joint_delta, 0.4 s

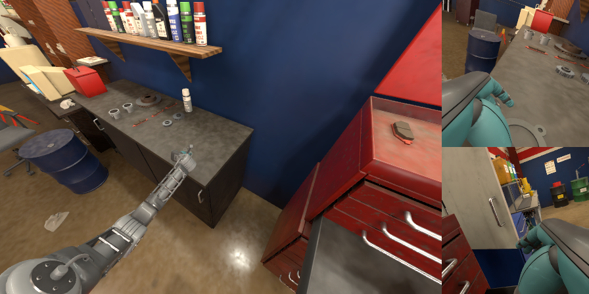R joints -3 36 29 143 -6 -97 96, 425 -537 371, 80 -23 -56, -15 -97 19, 96, tips 15 -12 123, 21 106 124, 4 106 125, -13 107 122. L joints 13 26 5 77 -31 -68 134, 576 630 42, 68 35 -65, 45 -89 0, 59, tips 15 4 124, 16 -97 125, 6 -44 74, -10 -40 66. Torso joints 463. Base. Head 38 45. Camera 224 50 730, 56 43 -71, 61 -79 0

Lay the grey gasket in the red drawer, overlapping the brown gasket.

L510500496479503515497499t500500500i500500500m500500500r500500500 B500500500
